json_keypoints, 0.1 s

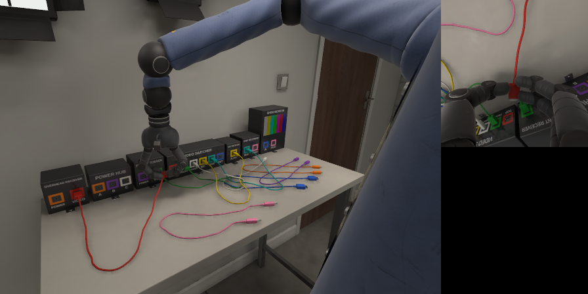R 756 -9 81, 9 -3 -100, 54 84 2, 11, tips 0 -19 159, 15 10 160, -15 18 160. Base. Camera 82 250 423, 77 -55 -33, -58 -81 0
{"arm": {"points": [745.2, -5.1, 200.4, 747.9, -21.8, 80.6, 764.5, 4.0, 81.3], "thumb": [0.0, -19.3, 158.6], "index": [15.2, 9.7, 160.5], "middle": [-15.2, 18.0, 160.3]}, "base": [0.0, 0.0, 0.000]}

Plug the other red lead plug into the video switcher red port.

{"arm": {"points": [760.1, -53.8, 200.1, 767.3, -61.9, 80.2, 773.0, -42.7, 80.9], "thumb": [0.0, -4.3, 150.6], "index": [15.2, -3.3, 153.5], "middle": [-15.2, 5.1, 154.2]}, "base": [0.0, 0.1, 0.000]}
